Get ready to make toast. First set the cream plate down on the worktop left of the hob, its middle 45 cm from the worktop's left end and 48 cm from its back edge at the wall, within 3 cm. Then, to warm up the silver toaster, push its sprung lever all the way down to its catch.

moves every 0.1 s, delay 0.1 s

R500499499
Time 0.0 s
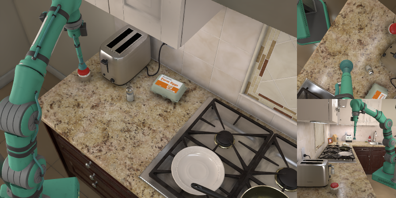C552 R437726465500600500489500599040e408688382

R503500497
R508503493
R516507487
R525512482
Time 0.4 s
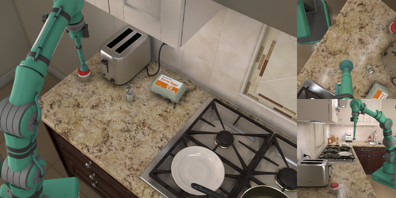C552 R439727463500600500489500599040e409688381

R534517477
R539519473
R541520471
R541521471
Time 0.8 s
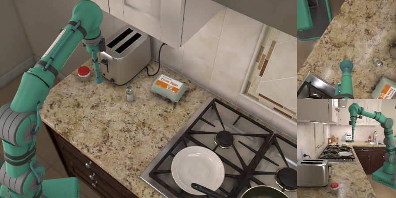C552 R455735453499600500489500599040e410686373

R541520472
R540520472
R540521472
R541520471
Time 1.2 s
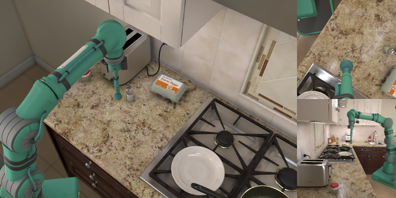C552 R473745441499600500489500599040e413685368

R541520471
R541520472
R540521472
R541521472
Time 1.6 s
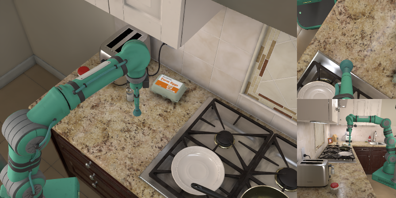C552 R491754429499600500489500599040e418686367

R541521472
R541521472
R540521472
R540521472
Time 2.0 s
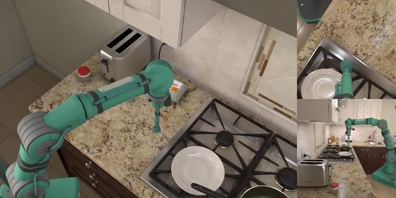C552 R510764417499600500489500599040e427689367

R540521472
R539523473
R538525474
R537527474
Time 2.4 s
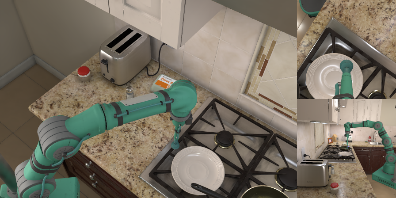C552 R530776404499600500489500599040e441695367

R534528476
R530527479
R521521485
R512513491
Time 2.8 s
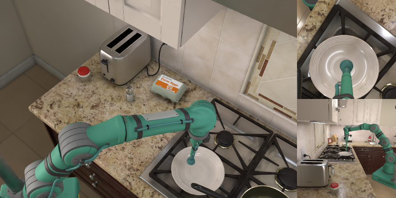C552 R542787395499600500489500599040e450700366

R506506495
R502502497
hold
hold
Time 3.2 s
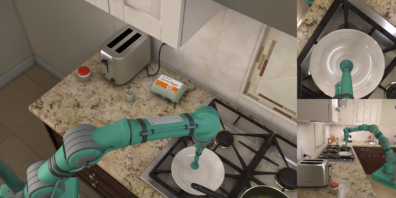C552 R545790393500600500489500599040e453702365

hold
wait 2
R498498500
R498497499
R499498499
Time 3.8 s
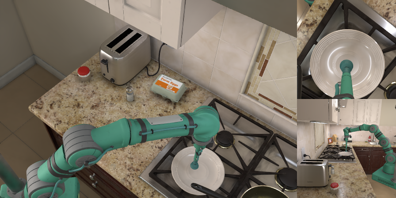C552 R544790394500600500489500599040e453702365

hold
hold
R502502500500500500460
R506507500
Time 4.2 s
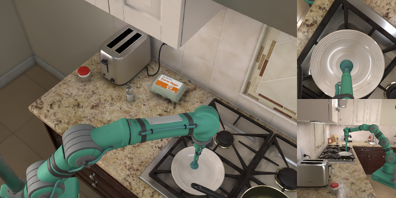C552 R545790394500600500489500599040e453702366

R509516500
R510522500
R507522500
R503517500
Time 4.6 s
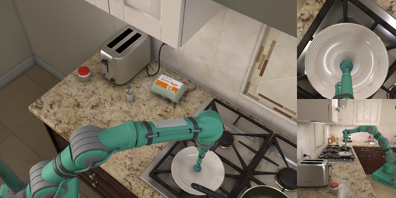C552 R549798394499600500489500599000e457705366

R500512499
R499509499
hold
hold
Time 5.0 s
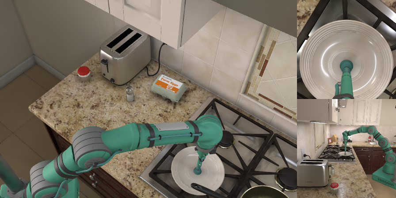C552 R549802394500600500489500599000e459707367

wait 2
R500499499
R500495500
R499486500
R498478502
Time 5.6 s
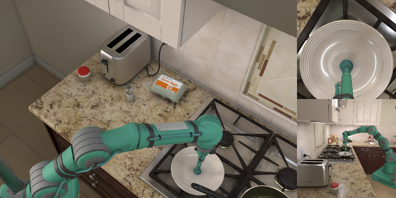C552 R549801394500600500489500599000e458706367

R493479505
R489484507
R489489506
R493494504
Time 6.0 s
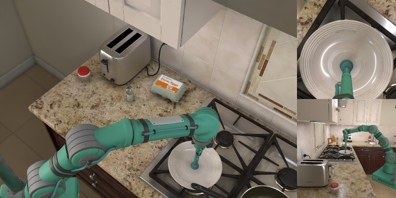C552 R544794396500600500489500599000e454703367

R497498502
hold
hold
hold
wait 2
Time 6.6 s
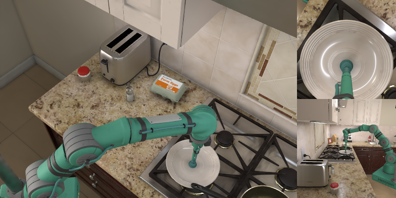C552 R544794397500600500489500599000e453703367

R502499500
hold
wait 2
R496499502
R489499506
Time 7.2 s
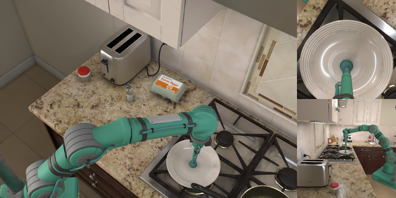C552 R544794397500600500489500599000e454703367

R479499512
R471499518
R464500522
R459500525
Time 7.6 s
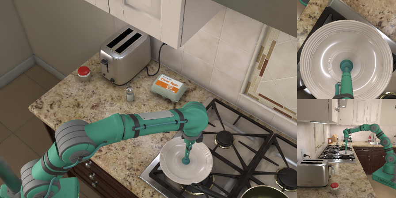C552 R535794402500600500489500599000e447699368

R456500526
R456499526
R457500526
R458500526
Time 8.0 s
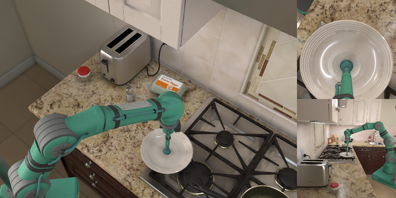C552 R516795414501600499489501599000e434693369

R457500526
R457499526501500501500
R457499526
R457500526
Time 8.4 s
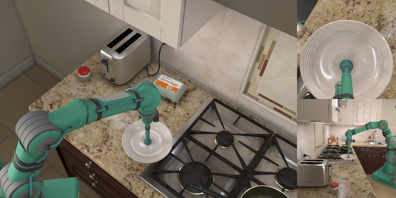C552 R494795427501600500489500599000e421690369

R457501526
R458502526
R460510524
R464520522
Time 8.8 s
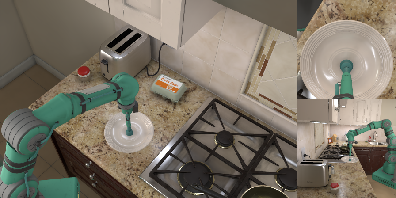C552 R477796437501600500489500599000e416689369

R474529516
R485533510
R494529504
R499520501
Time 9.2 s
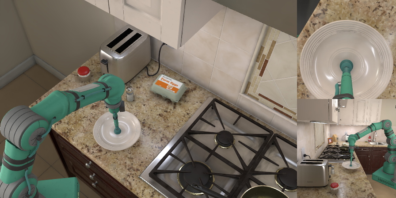C552 R464811445500600500489500599000e416691375

R501513499
R501508499
R501504500
R501502500500500500530
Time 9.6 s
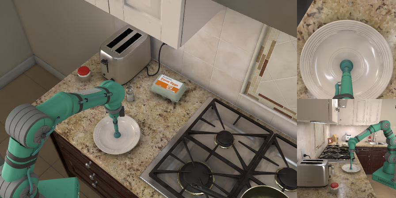C552 R464816444500600500489500599000e417692376

hold
hold
hold
hold
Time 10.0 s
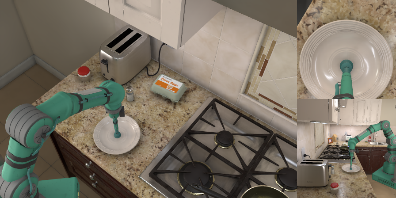C552 R465817445500600500489500599040e417692376

hold
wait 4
R499499498
hold
hold
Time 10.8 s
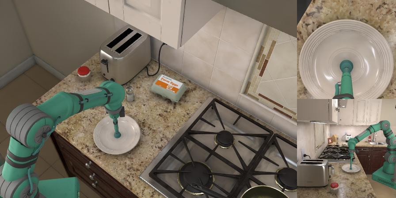C552 R464817445500600500489500599040e416692376

hold
R500493499
R500486499
R500473500
R499462501500499499500
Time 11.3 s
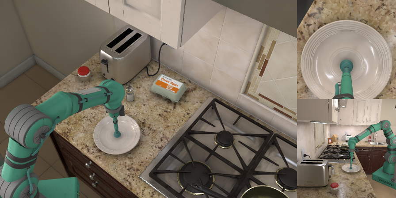C552 R464813444500600500489500599040e415691374

R498454507501495498500
R497452513502492497500
R495454521503490495500
R493458529503489494500
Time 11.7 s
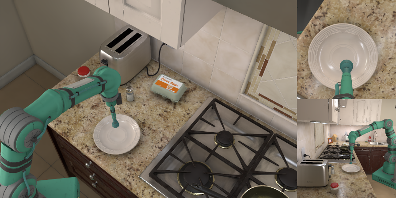C552 R464795448503600502483498598040e411688370

R491466538503487494500
R490474543504486493500
R489481547504486493500
R489484548505485493500
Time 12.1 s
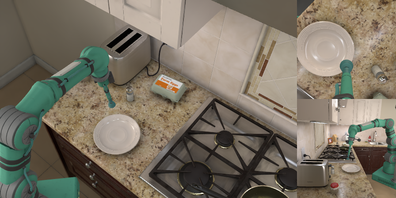C552 R460780464512599509464496593040e409687372

R489487549505485492500
R489487549505485492500
R488488549505485493500
R489487549505486493500
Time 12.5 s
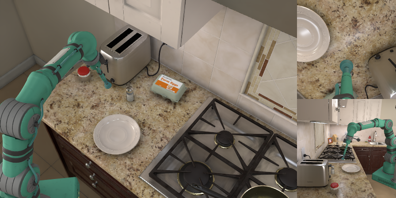C552 R454774489521596519441497581040e408691384

R488487549505487493500
R489487548505488494500
R490488544504490495500
R491490537503492497500
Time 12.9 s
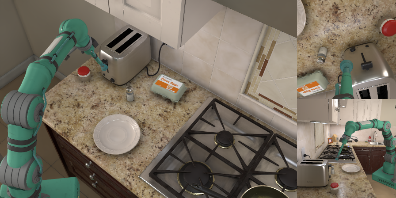C552 R449769508526593528428499569040e408694393

R494492526502495498500
R497494515502497498500
R499497506
R500498501
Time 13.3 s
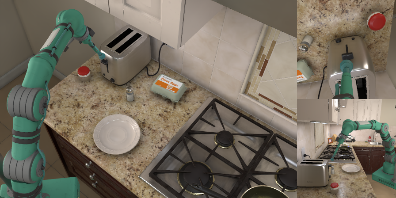C552 R446766521527591533422501563040e407699402

hold
hold
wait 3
R501498499
hold
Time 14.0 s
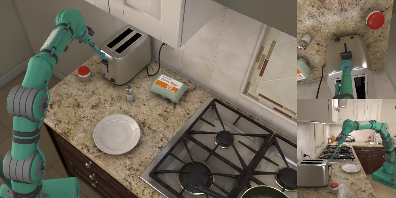C552 R446766521527591533422500563040e407699401

hold
hold
R500505499
R500513499
R500520500
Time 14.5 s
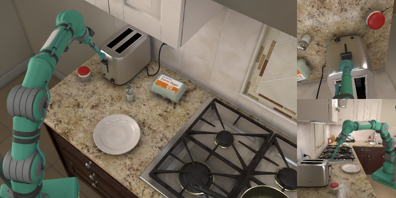C552 R446768522527591533422500563040e407699401

R501525500
R502528501
R502528502
R501527501
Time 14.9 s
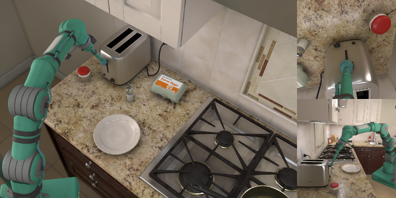C552 R447780523527590533422500563040e408701403

R501530500
R501531499
R500531499
R500530498
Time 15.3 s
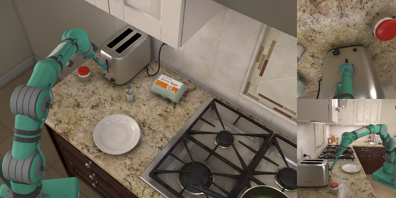C552 R447791523527590534422500563040e408702404

R500528498
R500523498
R501515499
R500509498
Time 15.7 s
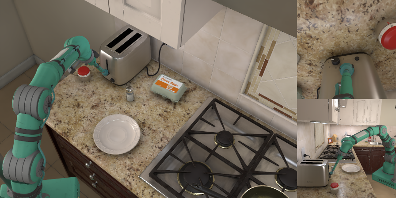C552 R447800523527590534422500562040e409704406

hold
hold
R499504496
R497499494
R494489490
